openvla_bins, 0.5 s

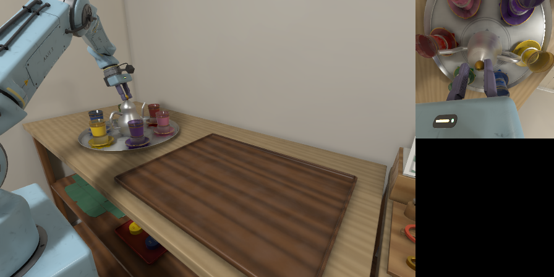R -337 -167 878, 34 90 27, -24 36 -90, 29. Base. Camera 346, 0 -92 -39

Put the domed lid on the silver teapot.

128 114 119 128 128 128 106 128 128 128
